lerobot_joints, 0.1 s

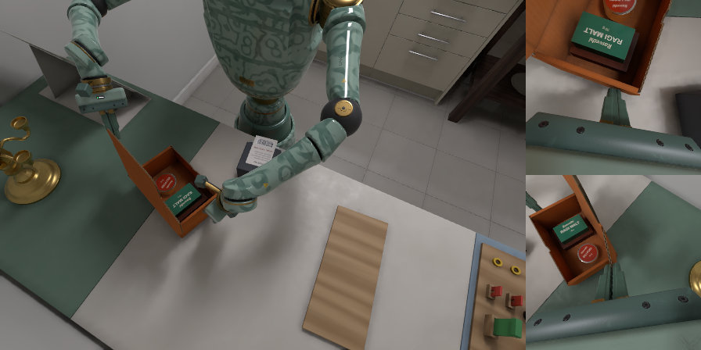R joints 76 51 -71 104 88 -70 20, 575 -183 192, 47 37 -80, 75 -65 14, 2. L joints 82 29 -92 61 129 -72 -57, 593 139 69, 1 -47 -88, -98 16 -10, 0. Torso joints 328. Base. Camera 787 391 803, -42 -21 -88, -47 88 1
{"right_j1.pos": 76.4, "right_j2.pos": 50.5, "right_j3.pos": -71.1, "right_j4.pos": 104.2, "right_j5.pos": 88.3, "right_j6.pos": -69.9, "right_j7.pos": 20.2, "right_grip.pos": 2, "left_j1.pos": 82.0, "left_j2.pos": 28.5, "left_j3.pos": -92.0, "left_j4.pos": 60.8, "left_j5.pos": 128.6, "left_j6.pos": -72.0, "left_j7.pos": -57.4, "left_grip.pos": 0, "t1.pos": 327.5, "forward.pos": 0.0, "left.pos": 0.0, "turn_left.pos": 0.0}

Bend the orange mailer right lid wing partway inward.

{"right_j1.pos": 75.9, "right_j2.pos": 49.9, "right_j3.pos": -71.6, "right_j4.pos": 102.8, "right_j5.pos": 88.6, "right_j6.pos": -69.8, "right_j7.pos": 19.6, "right_grip.pos": 0, "left_j1.pos": 81.9, "left_j2.pos": 32.4, "left_j3.pos": -94.1, "left_j4.pos": 71.7, "left_j5.pos": 122.7, "left_j6.pos": -65.8, "left_j7.pos": -49.5, "left_grip.pos": 0, "t1.pos": 327.0, "forward.pos": 0.0, "left.pos": 0.1, "turn_left.pos": 0.0}
